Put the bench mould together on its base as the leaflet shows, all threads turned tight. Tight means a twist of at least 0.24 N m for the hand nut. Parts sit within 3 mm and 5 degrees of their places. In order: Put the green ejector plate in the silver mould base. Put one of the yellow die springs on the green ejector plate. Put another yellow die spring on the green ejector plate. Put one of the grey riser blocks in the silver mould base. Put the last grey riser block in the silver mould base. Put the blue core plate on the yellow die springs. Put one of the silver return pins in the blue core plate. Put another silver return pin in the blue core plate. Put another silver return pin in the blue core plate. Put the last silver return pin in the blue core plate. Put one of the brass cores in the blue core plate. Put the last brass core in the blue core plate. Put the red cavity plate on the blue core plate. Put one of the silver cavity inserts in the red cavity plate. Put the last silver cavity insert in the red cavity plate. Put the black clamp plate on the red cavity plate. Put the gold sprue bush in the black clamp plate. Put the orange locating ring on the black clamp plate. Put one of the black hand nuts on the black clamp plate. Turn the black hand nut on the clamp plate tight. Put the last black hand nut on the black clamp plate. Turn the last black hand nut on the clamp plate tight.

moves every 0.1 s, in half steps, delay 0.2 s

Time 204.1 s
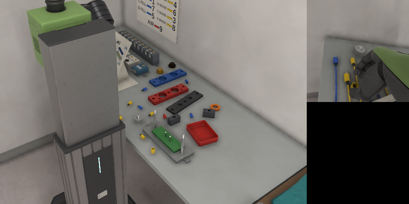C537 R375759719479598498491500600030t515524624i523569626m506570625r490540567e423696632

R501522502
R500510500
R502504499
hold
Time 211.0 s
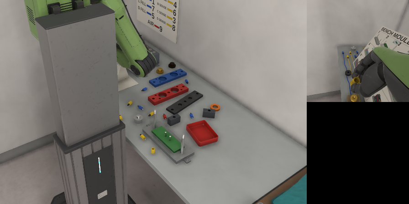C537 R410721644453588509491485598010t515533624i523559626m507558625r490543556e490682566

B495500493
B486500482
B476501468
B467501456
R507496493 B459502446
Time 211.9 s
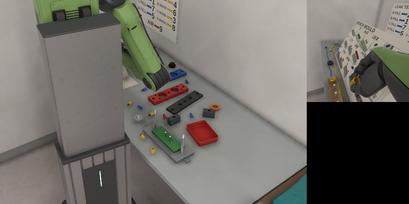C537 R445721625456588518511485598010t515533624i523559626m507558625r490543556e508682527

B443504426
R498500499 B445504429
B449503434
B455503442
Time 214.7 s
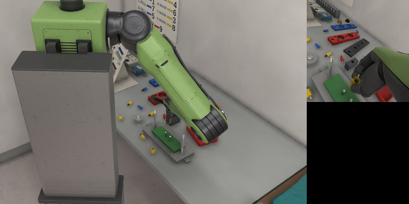C537 R521741539481598509544500590010t515533624i524558626m506557625r490543556e537664447

R500524500
hold
hold
hold
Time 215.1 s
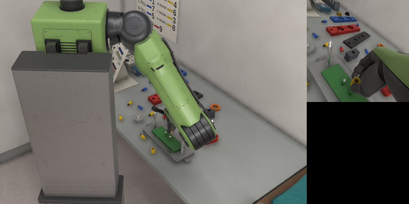C537 R521747538481598509545500590010t515533624i524558626m506557625r490543556e533668447

R500506494
R501514487500498500500
R500516489
R498514495
R498518499
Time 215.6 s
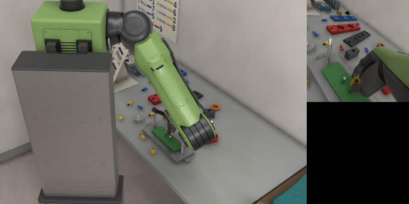C537 R521750537481598509544500590010t515533624i524558626m506557625r490543556e532668446

R500522500t501513496m500496499
R500526500500502500500
R500524500
R500514500
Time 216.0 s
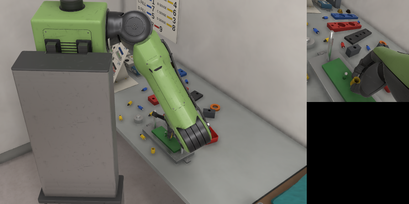C537 R521754536481598509544500590010t515533624i524558626m506557625r490543556e528671446

hold
hold
Rt501506498i499496499m500498499
Rt500499500i500499500m500499500
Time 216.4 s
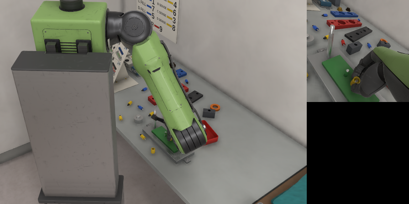C537 R521756536481598509545500590010t515533624i524558626m506557625r490543556e527672447

Rt500499500i500502500m500502500
Rt500498500i500503500m500503500
Rt500497500i500504500m500505500
Rt500493500i500508500m500508500r500499502
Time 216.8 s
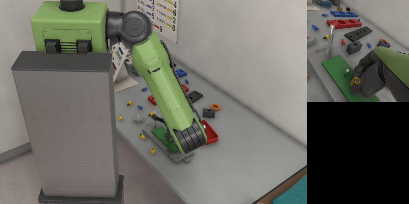C537 R521756536481598509545500590015t515531624i524561626m506560625r490543556e527672447

Rt500495500m500507500r500499505
Ri500504499r500499505
Rr500499506
Rr500499505
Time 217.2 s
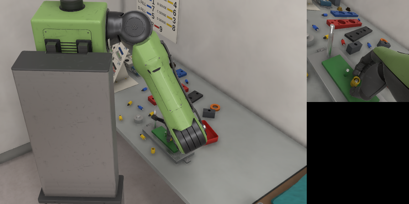C537 R521756536481598509545500590027t515526624i524568626m506567625r490542560e527672447

R500488500r500499504
R500466500500498500500t500501500
R490458494499490497500t500499500i499502500m500502500
R470470482497480490500r500500501
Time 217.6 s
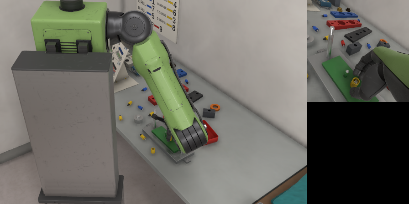C537 R521753536481598509544500590027t515525624i524568625m506567625r490541565e529670446

R455486472495472485500
R444498467496470483500
R443506465496470483500
R448510467495472485500
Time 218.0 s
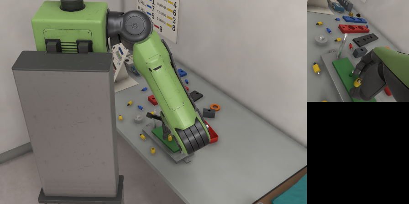C537 R513749531489599504527499596030t514525624i523570625m506569625r490541566e525669441

R458514471496476488500
R468516477497482490500
R481512484498490495500
R490504492
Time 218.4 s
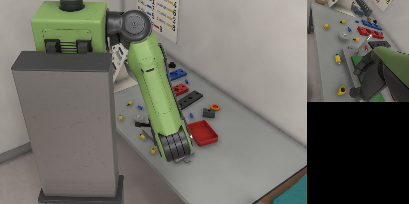C537 R504752525499600500509500600030t514524624i523570625m506569625r490541566e513671436

hold
R500500500500500500500
R500500500
R499508497
R496524494
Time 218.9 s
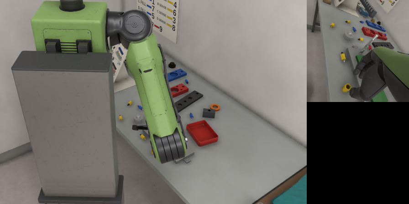C537 R503753524500600499507501600030t514524624i523570625m506569625r490541566e512672436

R495534496
R498536499
R500532500
R500524500
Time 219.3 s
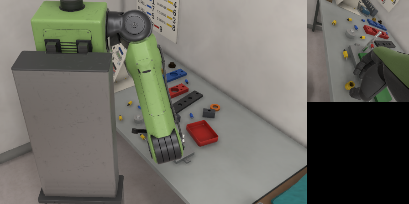C537 R503759524500600500508500600030t514524624i523570625m506569625r490541566e508674437

R498514499
R498506499
R500502500
hold
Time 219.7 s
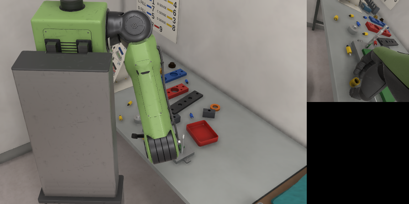C537 R503763523500600500508500600030t514524624i523570625m506569625r490541566e507675438

Rt501509500i500493500m500492500
Rt501513500i500489500m500488500
Ri500489500m500489500
Rt500505500i500496500m500495500
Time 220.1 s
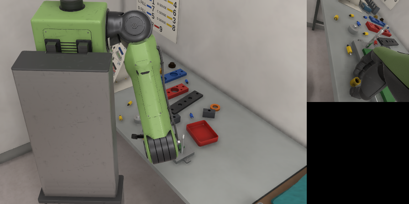C537 R503763523500600500508500600017t515531625i523564625m506563625r490541566e507675438

Rt500502498i500500499m500499499
Rt501508497i499498499m500498498r500500498
Rt501513495i499495498m500495497r500500497
Rt500509497i499496499m500496498
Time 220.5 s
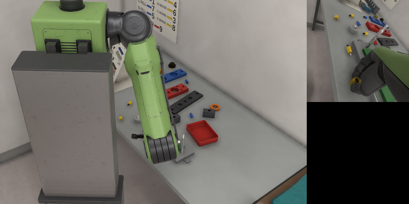C537 R503763523500600500508500600011t516534624i523562625m506560625r490541565e507675438

Rt500507498r500500497
Rr500500497
hold
Rr500500497
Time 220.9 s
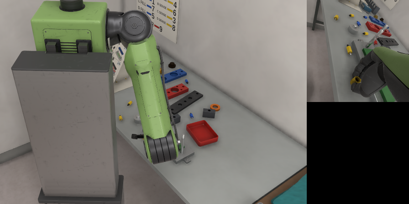C537 R503763523500600500508500600011t515535624i523562625m506559625r490541561e507675438

hold
R500486500
R501464503r500501497
R511444515500502500500
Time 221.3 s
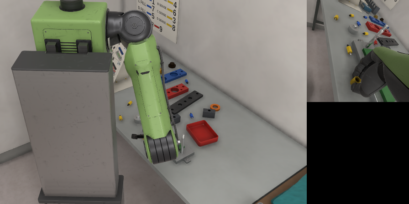C537 R503761524500600500508500600011t515535624i523562625m506559625r490541559e507675438

R528434539499508502500
R541440559500514500500r500501499
R551458573500520500500
R547480568500520500500
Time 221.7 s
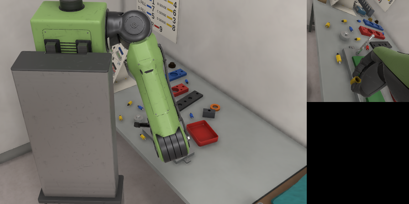C537 R508749531500600499513501599011t515535624i523562625m506559625r490542556e518673440

R535494552501516498500
R522502532501510498500
R511502515
hold
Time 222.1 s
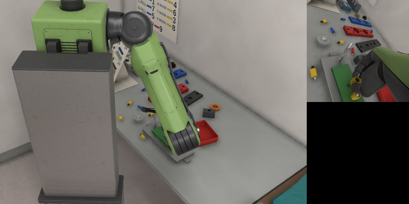C537 R516747542500600499525501597011t515535624i523562625m506559625r490542556e523676449

hold
hold
R502508501
R502516501
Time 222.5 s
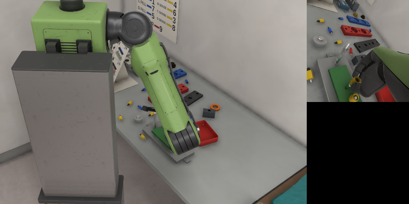C537 R516747543500600500525500597011t515535624i523562625m506559625r490542556e523676450

R500518500500498500500
R500516500
R500518500
R500522500
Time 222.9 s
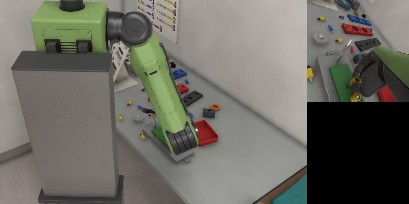C537 R517751543500600500524500597011t515535624i523562625m506559625r490542556e521678450

R500524500
R500522500500498500500
R500514500
Ri500495499r500501500
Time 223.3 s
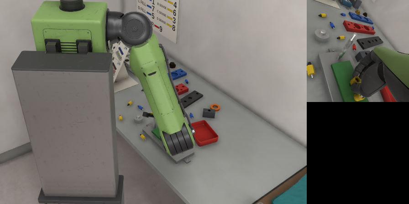C537 R517756543500600500524500597011t515535624i523561625m506559625r490542556e519679451

hold
hold
Rt500504499i499498499m500498499
Rt500501500i499500500m500499500r500499500
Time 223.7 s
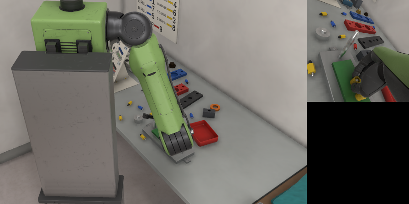C537 R517756543500600500524500597011t515534624i524561625m506559625r490543556e519679451

Rt500499500i500502500m500502500
Rt500497500i500503500m500503500
Rt500496500i500504500m500504500
Rt500494500i500505500m500506500r500499502
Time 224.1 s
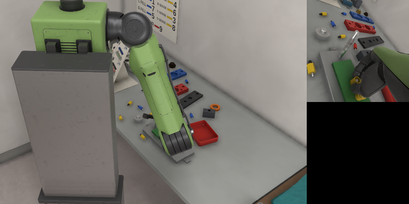C537 R517756543500600500524500597015t515532624i524563625m506562625r490542556e519679451

Ri500503500r500499505
Rr500499506
Rr500499506
Rt500499500r500499505
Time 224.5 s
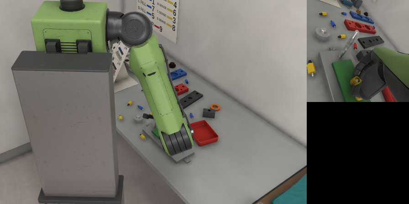C537 R517756543500600500524500597025t515527624i524567625m506567625r490541560e519679451

R500488500t500492500i500508500m500508500
R500464500500502500500t500483500i500516500m500516500r500500502
R516452498497510501500t500479500i500521500m500521500
R542460491495522502500t500484500
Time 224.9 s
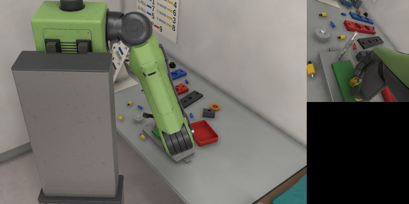C537 R517752543500600500524500597040t515520624i524575625m506574625r490540565e520678451

R561476487492530503500
R563490486490536503500
R559496486491538501500
R554498489494538500500
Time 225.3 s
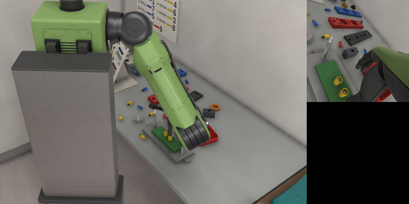C537 R528747540497600495544506590070t515504624i524589625m506589625r490540566e532672452

R549500489494538500500
R547500488494538498500
R547500490496536499500
R545500490497536497500
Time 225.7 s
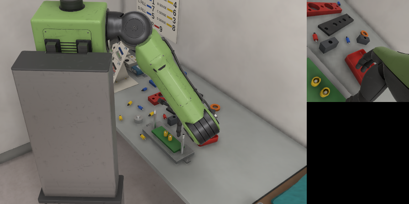C537 R538747537495599491568510573071t515504624i524589625m506589625r490540566e538669455

R542502491497538497500
R542502491498538495500
R540502490498538495500
R541502488498538493500
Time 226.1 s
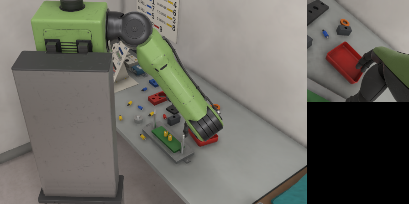C537 R548747535494599491586510551071t515504624i524589625m506589625r490540566e540669458

R541502488498538493500
R541502488498536493500
R543504489499536491500
R546504486497536490500
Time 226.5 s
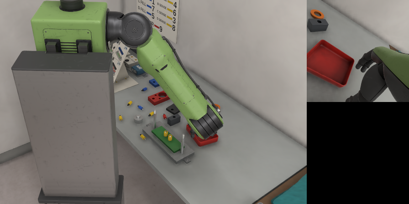C537 R558748532497600491598505521071t515504624i524589625m506589625r490540566e541670462

R544504487497534490500
R543504489500532489500
R538504491499528491500
R530502490498522493500
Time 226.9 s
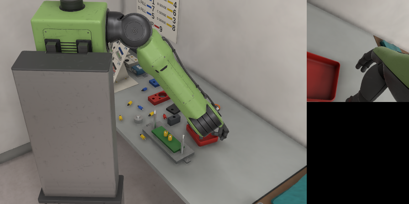C537 R567750529502599490600498496071t515504624i524589625m506589625r490540566e541672466

R517502494498514495500
R510500497
hold
hold
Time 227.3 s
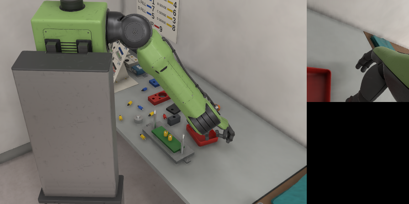C537 R571750528504599489599495487071t515504624i524589625m506589625r490540566e540673469

hold
B503500500
B512500500
B525500498
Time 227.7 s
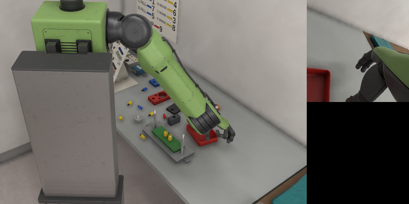C537 R571750529504599489599495488071t515504624i524589625m506589625r490540566e541673470

B538499492
B548499488
B555498490
R499500502 B560498490
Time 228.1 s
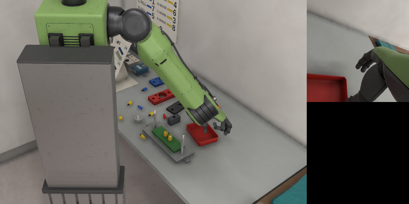C537 R570750546504599489599495489071t515504624i524589625m506589625r490540566e541673486

B562498492
B560498494
B556497495
B548497496
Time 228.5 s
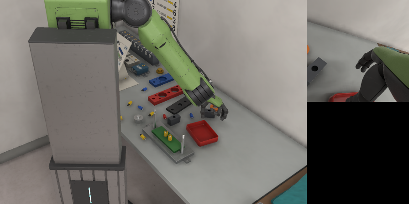C537 R570750574504599489599495488071t515504624i524589625m506589625r490540566e540673512

B538498500
B526498502
B513498502
hold
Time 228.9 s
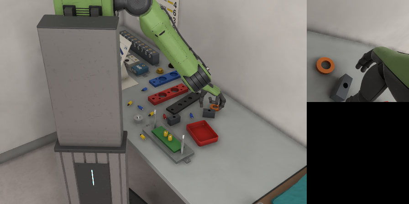C537 R571750588504599488599495487071t515504624i524589625m506589625r490540566e540673528

hold
hold
hold
hold
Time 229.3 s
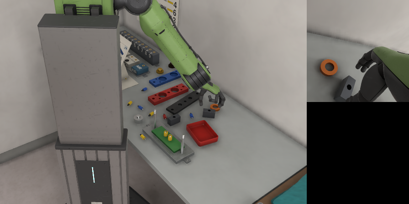C537 R571750588504599489599495487071t515504624i524589625m506589625r490540566e540673529

hold
hold
B500500500
R500498500
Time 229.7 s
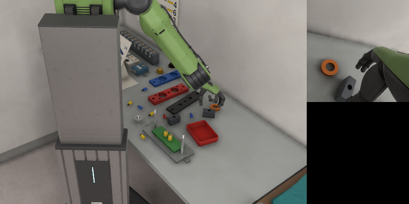C537 R570750589504599489599495487071t515504624i524589625m506589625r490540566e540673529

R499494502
R500494500e500492500
hold
hold
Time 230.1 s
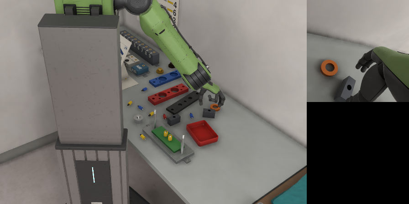C537 R571749589504599489599495487071t515504624i524589625m506589625r490540566e541672529

hold
hold
R499502497496500500500
R498504495493500502500
R498502495
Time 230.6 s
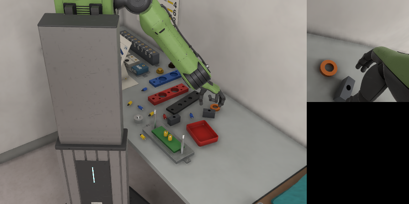C537 R571749588504599488599495487071t515504624i524589625m506589625r490540566e540672530

hold
hold
hold
hold
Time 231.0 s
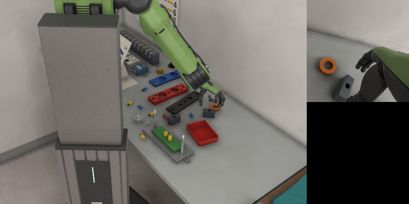C537 R570750587503599486599495488071t515504624i524589625m506589625r490540566e540672530

R500502500
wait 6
R500500500
R500502500
hold
hold
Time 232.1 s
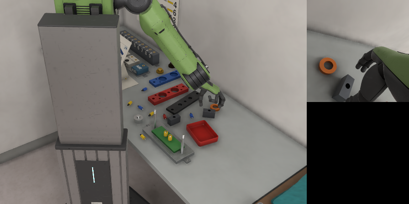C537 R570750587503599486599495488071t515504624i524589625m506589625r490540566e540673530

hold
R500500500498500499500
hold
hold
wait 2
